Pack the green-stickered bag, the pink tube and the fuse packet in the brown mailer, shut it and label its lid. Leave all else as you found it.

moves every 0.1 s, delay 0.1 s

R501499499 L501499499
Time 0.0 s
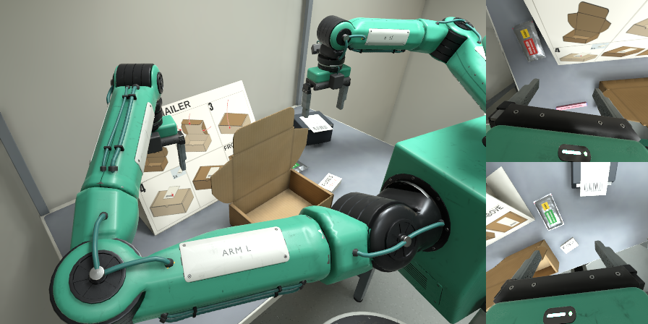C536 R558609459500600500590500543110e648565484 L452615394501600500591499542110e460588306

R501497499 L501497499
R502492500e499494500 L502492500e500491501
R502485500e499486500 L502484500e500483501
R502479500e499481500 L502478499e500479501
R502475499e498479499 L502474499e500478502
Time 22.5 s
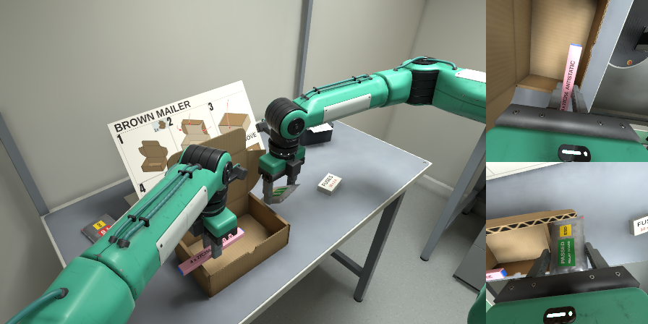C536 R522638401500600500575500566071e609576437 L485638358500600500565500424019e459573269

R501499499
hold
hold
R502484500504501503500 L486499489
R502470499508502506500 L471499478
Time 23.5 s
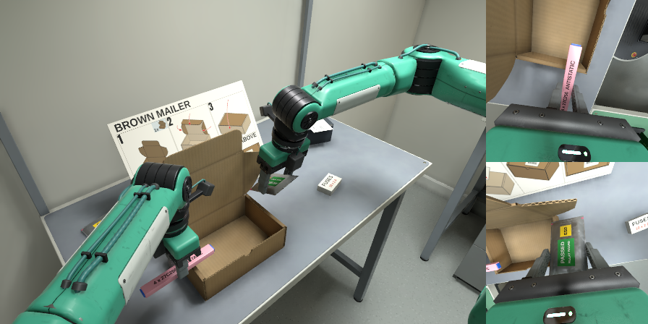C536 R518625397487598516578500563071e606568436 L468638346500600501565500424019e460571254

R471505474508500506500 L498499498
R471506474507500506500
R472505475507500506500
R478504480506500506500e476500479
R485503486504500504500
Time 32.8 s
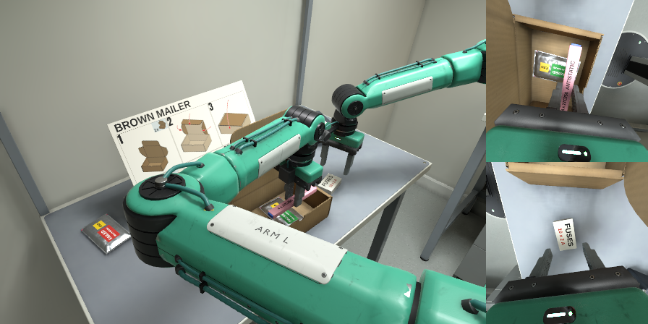C536 R568648440500600500420500560062e659567449 L532643398500600500564500423019e477577323

R495523495 L499531499
R499522497 L501524498
R501518498 L501516499
R501510499 L501507499
hold
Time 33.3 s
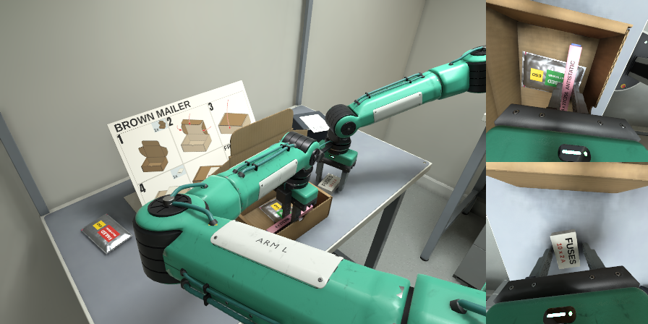C536 R566660438500600500420500560062e654573448 L531657398500600500564500423019e478586323

R500499499
hold
R500499499500500500497 L500499499500500500512
hold
R500499499500500500497
hold
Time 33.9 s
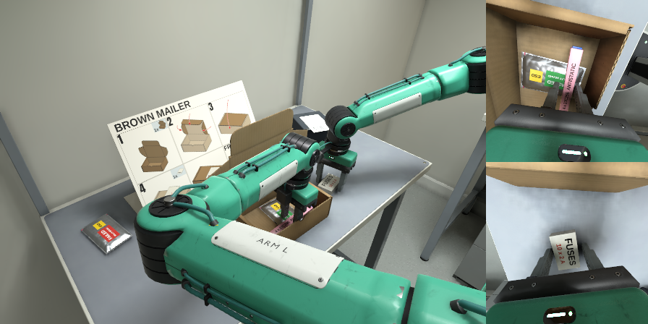C536 R566661439500600500420500560056e653573448 L531657398500600500564500423031e479586323

R500499499500500500497
hold
R500499498500500500497
hold
R500499499500500500497
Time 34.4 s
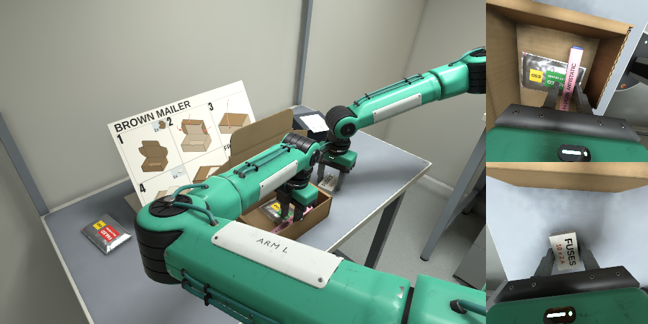C536 R566661438500600500420500560050e653573448 L531657398500600500564500423031e479586323

hold
R500499499500500500497
hold
R501499499501500500497
hold
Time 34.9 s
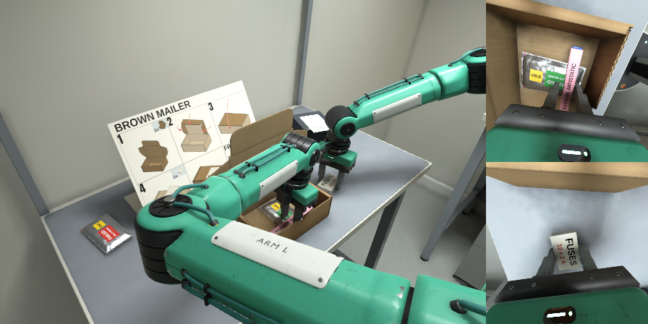C536 R566661439500600500420500560044e653573448 L531657398500600500564500423031e479586323

R500496498500501500500 L500496498
R498479498 L500480498
R496460497501502501500 L499463498e496479501
R490453493502506502500 L497454497
R484457487503510502500e489481501 L494455495500500499500
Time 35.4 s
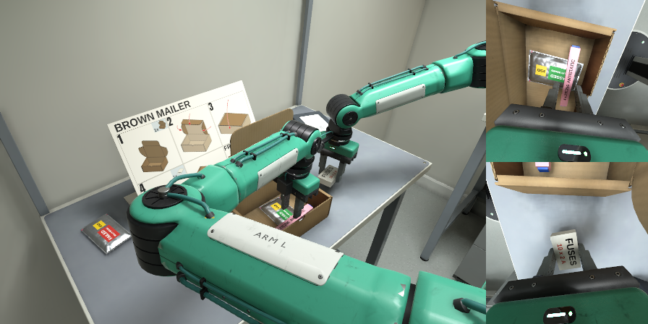C536 R565650438499600501422499562044e655570449 L531646398500600500564500423031e477582323

R473467479502509502500e474484499 L482465490501500498500e496488496
R463477473502507502500e461490497 L470473484503500497500e481488470
R457489467501505501500e454497495 L461479478504500495500
R456495465501503501500e450500492 L457479477504500495500
R456499464501502501500e449502489 L457480477504500496500
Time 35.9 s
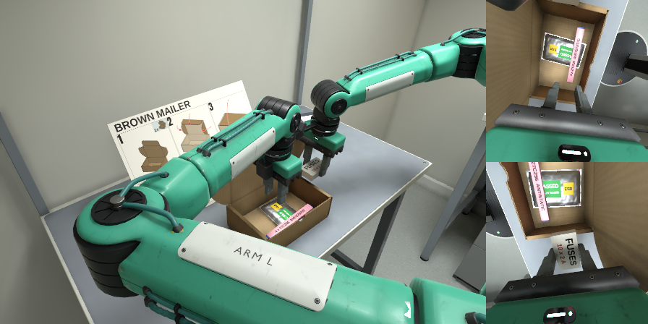C536 R547637425496600504431494572044e640563448 L517630391505600504564500423031e469573311

R457500465501502501500 L458479479504500495500
R457500464501502501500 L458477482506500493500
R457500465500502501500 L458474486508500491500
R458499467500502501500e453504478 L459473493509500489500
R462499470501502501500e457502477 L462473501510500487500
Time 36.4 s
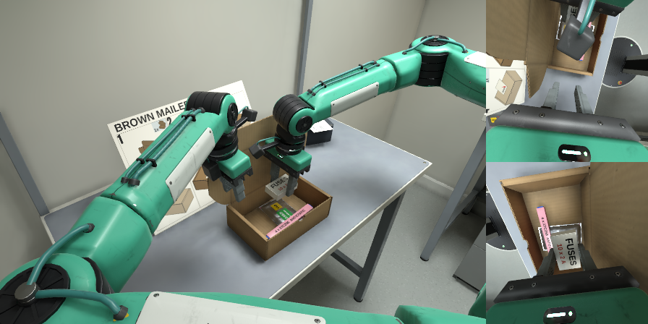C536 R523637406495600506434493575044e613565439 L494618381519597516564500423031e461571285

R472499477501502501500e468502481 L467477508511500487500
R483500484e479504487 L474482513510500488500
R493499493e491502494 L482486515508500490500
L488491513506500493500
R502499500500500501500 L495495507504500496500
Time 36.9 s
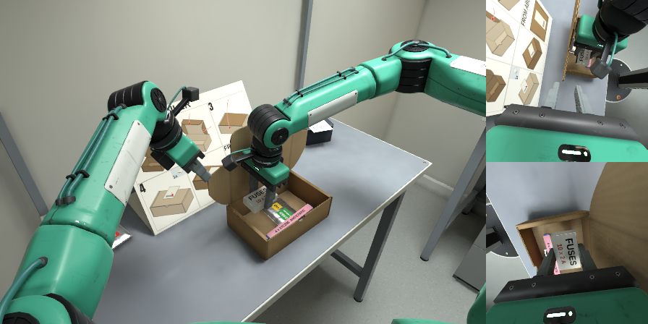C536 R511637397495600507436492576044e598565431 L478608387539586532564499423031e460573277

hold
hold
hold
hold
hold
R502499501 L503499500
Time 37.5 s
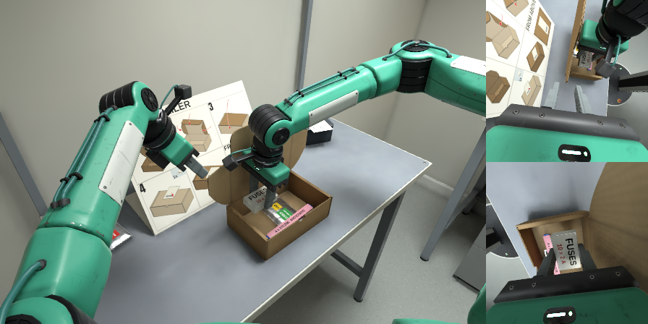C536 R511637397494600507436491576044e598565431 L477607388541585534564500423031e460574277

R503499502 L504499501
hold
hold
hold
R502518500
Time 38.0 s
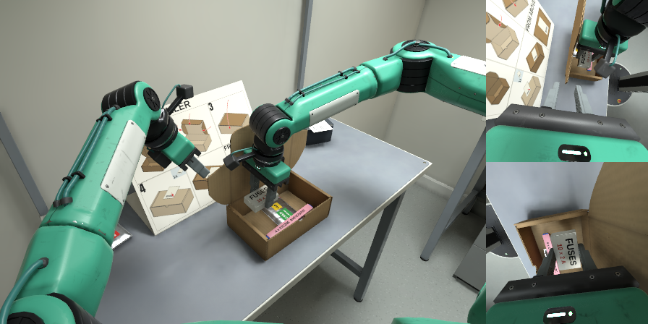C536 R512637397494600507436491576044e599565432 L477607388541585534564500423031e460574278

R503537500
R502543500
R501537500e495520495 L502499500
R502527500
R502517500
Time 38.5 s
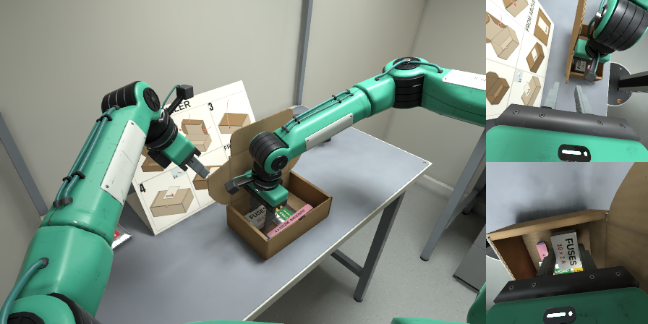C536 R512656397495600507436492576044e598574430 L478607388541585534564500423031e460574278

R502509500
hold
hold
R501501500500500500508
hold
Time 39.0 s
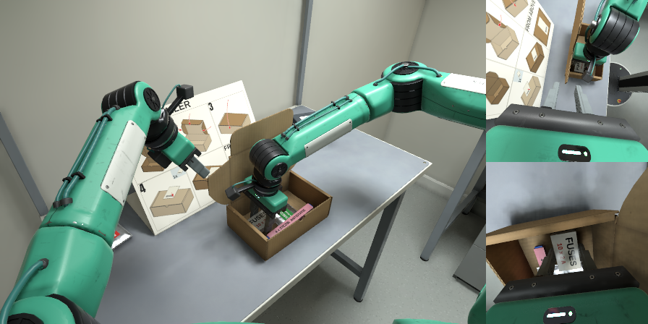C536 R512659397494600507436491576044e597577430 L478607388541585534564500423031e460575278

hold
hold
R502495500
R502478500
R502460500
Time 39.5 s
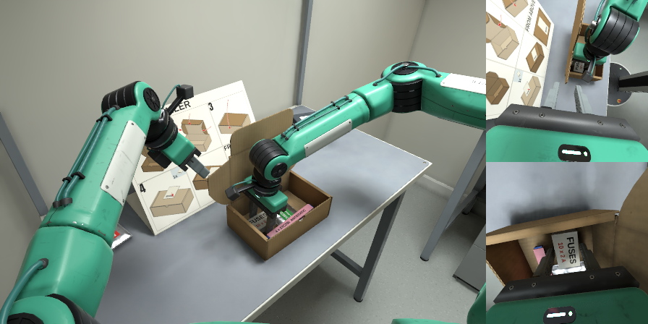C536 R512658397495600507436491576052e597577430 L478607388541585534564500423031e460575278

R503450501e505474505
R506449503499500501500e508472507
R515457510496500504500
R526467517492500507500
R533470523489500509500
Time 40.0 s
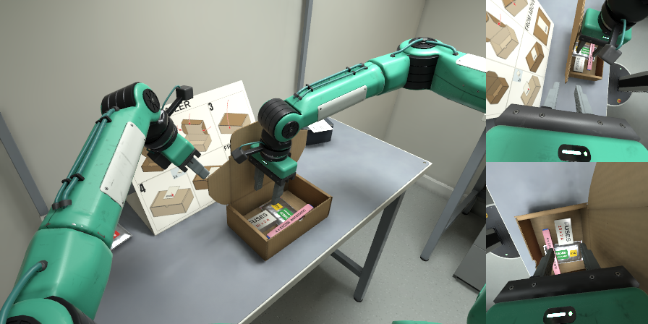C536 R516634400490599503436492577052e604565435 L477607388541585534564500423031e460575278

R538473526488499510500
R539474527488499510500e567504522
R538473526488499510500e566504516
R537473527488499511500e565505511
R536474529488499511500
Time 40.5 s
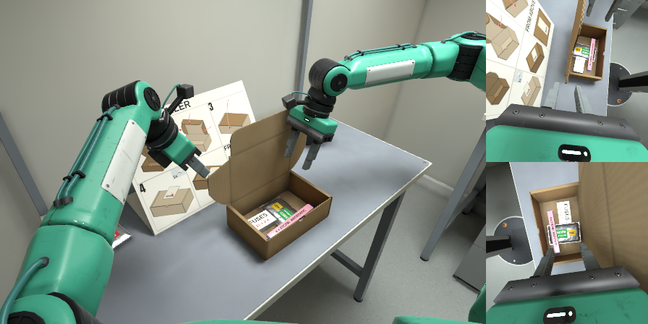C536 R536619415472594481436496577052e639565447 L478607388541585534564500423031e460574278

R531475535488500510500
R524479540490500508500
R514484545494499505500
R506489545
R501493537e493496501
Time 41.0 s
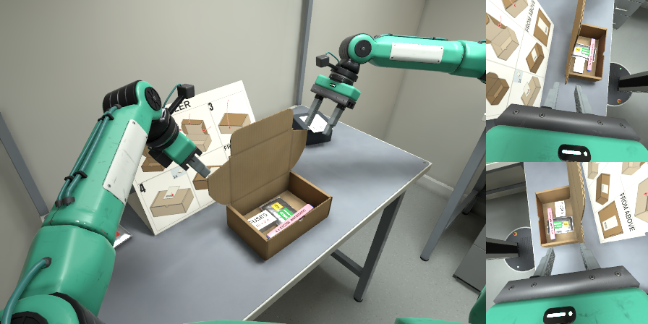C536 R548608436459585466436500577052e664569448 L478607388541585534564500423031e460575278

R498496526 Le500497502
R498497513
hold
hold
hold
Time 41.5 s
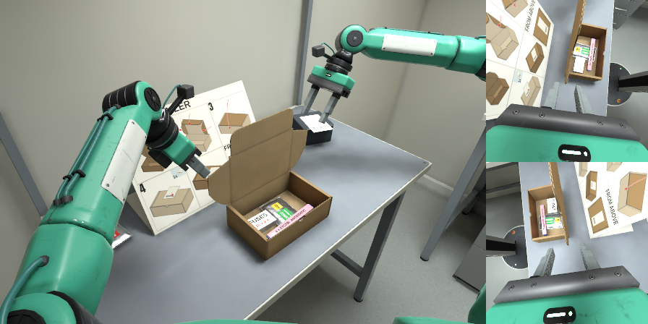C536 R548607446459585466436500577052e662567448 L478607388541585534564500423031e460574277

hold
hold
hold
R500499498
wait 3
R496509494500501500478 L506510503
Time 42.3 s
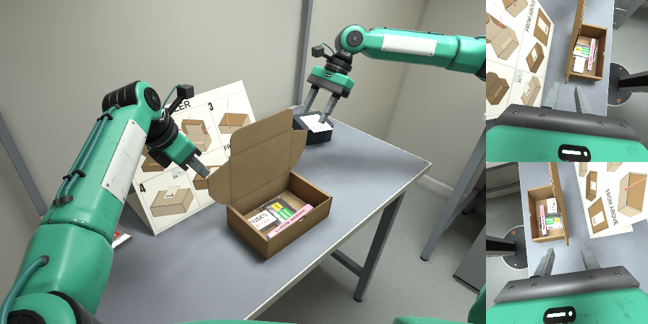C536 R547607446459585466436500577052e662567448 L478607388541585534564500423031e460574278

R491520489 L512520508
R489524488 L513523509
R490521490 L511522508
R492518491 L510518507
R494514492 L509514505
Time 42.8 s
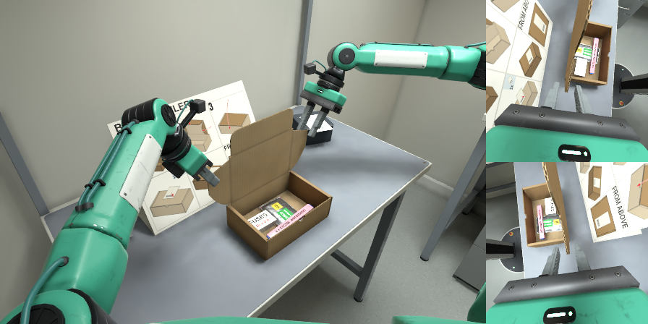C536 R542617441459585466436500577030e659571448 L483618392541585534564500423031e461578281

R497508495 L505507502
hold
hold
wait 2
R501498500 L500499499
L499499498
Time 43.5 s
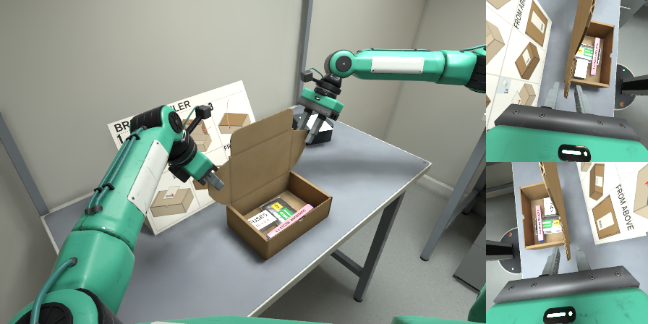C536 R541620440459585466436500577030e657573448 L484621394541585534564500423031e461580282

hold
hold
hold
R501499500500500500494 L501499499500500501494
hold
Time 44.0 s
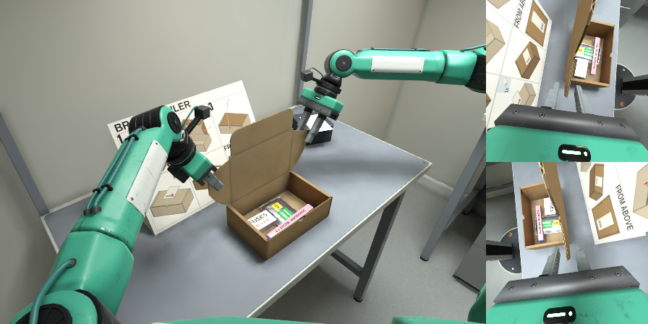C536 R541620440459585466436500577028e657573448 L484621393541585534564500423031e461580282

R501499499500500500494 L501498499500500500494
hold
R501499499500500500494 L501499500500500500494
hold
R501499499500500500496 L501499499500500500496
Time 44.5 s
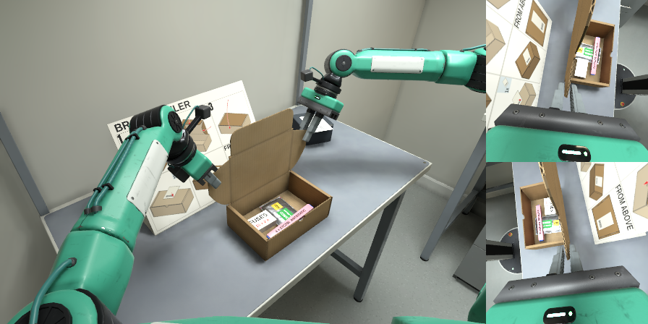C536 R541620440459585466436500577012e657573448 L484620393541585534564500423013e461580282

hold
R500499499501500500497 L500499499500500500497
hold
L501499499500500500497
R501500499
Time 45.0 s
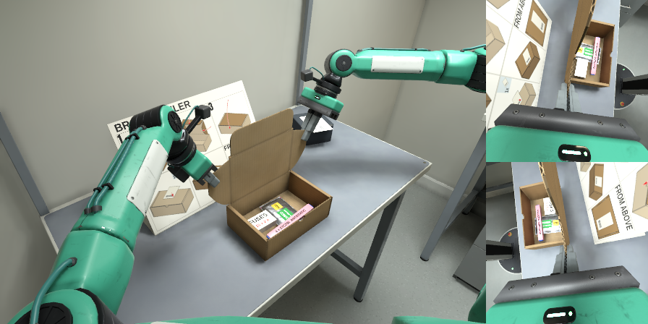C536 R541620440459585467437500577002e657573448 L484620393541585533564500423002e461580282

R502500498500504500500 L502499498501496500500
R503499495500511500500 L504499497501489500504
R504500493500516500500 L506499495501483500500
R504500492500518500500 L507499495500482500500e498495486
R504500492500518500500 L507499496500482499500
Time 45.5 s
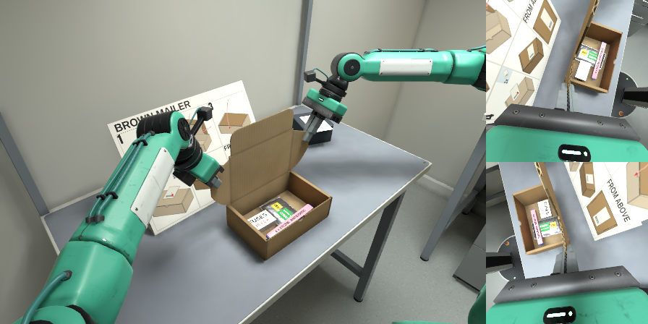C536 R542620438453585475451499587002e661573448 L486620392533585541577501436002e461580278

R503500492499518500500 L507499497500481499500
R502500492499518500500 L507499497500481500500
R502500492500519500500 L508499497500482500500
R502500491500519500500e498494500 L508499497500482500500
R502500491500518499500e497492501 L508499497500482500500
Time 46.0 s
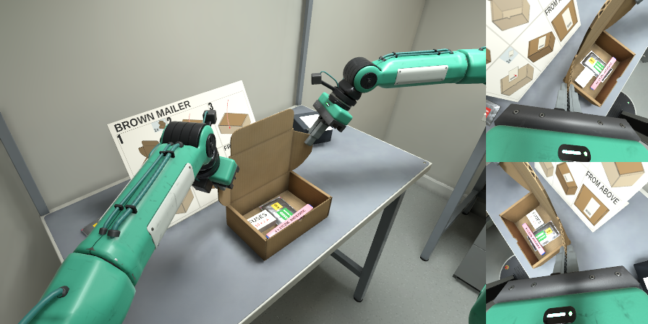C536 R544620435447584492484499599002e666570448 L489620390517585550594501466002e460578272

R501501491500518500500 L509499497501482500500e500498503
R501501491501518500500 L509500497502482501500
R501501491501518501500 L509500498502482501500
R501502491502518501500 L510501498502483501500
R501502491502517502500 L510500498503483501500
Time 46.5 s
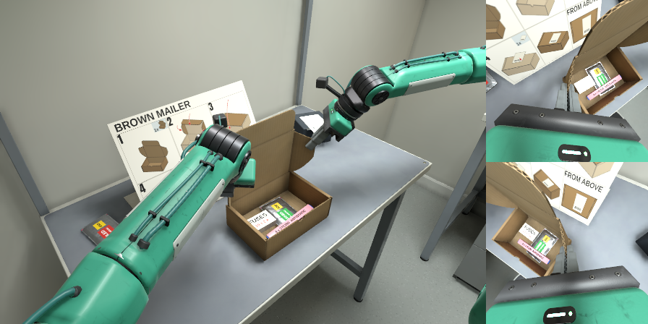C536 R544620431445583513519498598002e665568448 L493621389498583555600503500002e460577272

R500502490502517503500 L510501498504483501500
R500503490502517503500 L510501499504483502500
R500503490503517504500 L510502499505483502500
R500504490503517505500 L510503498506483502500
R500505489503516505500 L510503498507484502500e504511516
